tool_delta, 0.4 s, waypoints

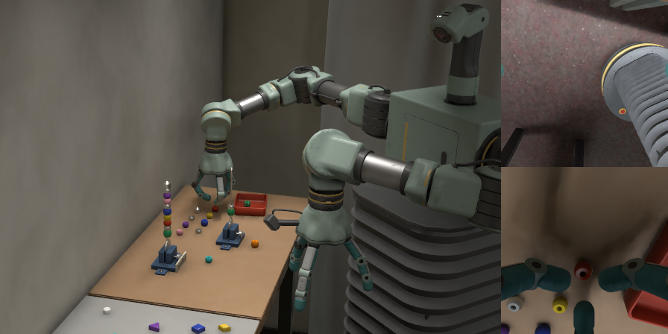R -78 813 1989, 0 100 0, 97 0 -25, 27, tips 0 -21 132, 19 11 132, -19 10 132. L 139 642 1202, 0 100 0, -51 0 86, 142, tips 0 82 147, 71 -41 147, -71 -41 147. Base. Camera 844, 1 34 94, 100 -2 0

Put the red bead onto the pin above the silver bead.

R499498531500500500501t500500500i501500500m499500500 L500500500500500500500 B500500500
